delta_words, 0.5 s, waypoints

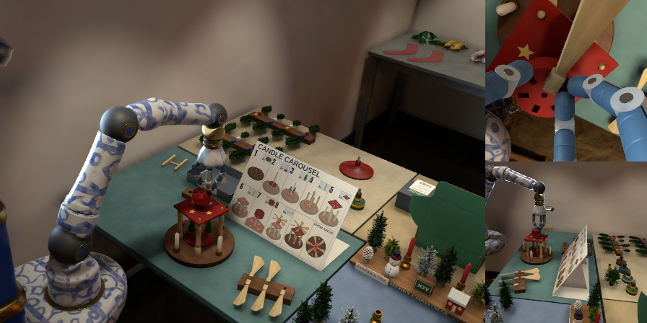R -23 962 1455, 0 100 -1, 81 0 -58, 23, tips 0 -40 146, 9 5 147, -8 3 146. Base. Camera 1937, 4 51 86, 100 -9 0

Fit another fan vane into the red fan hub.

R right 23 up 25 near 28 ccw 1 open 1t500499500i500500500m500501500 B500500500
